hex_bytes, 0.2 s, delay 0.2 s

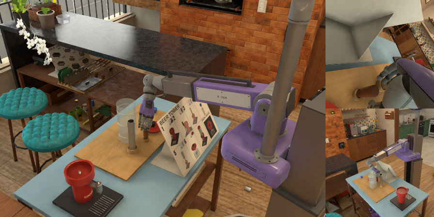R -75 986 1356, -22 97 -2, 7 0 -100, 49, tips 15 16 122, 21 79 123, 4 79 123, -12 80 120, -27 82 106. Base. Camera 1096, 0 54 84, 100 -1 0

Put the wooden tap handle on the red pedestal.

8147F8853800800800B1380184E8008007A68008007B280080079C8008007BF804800800800
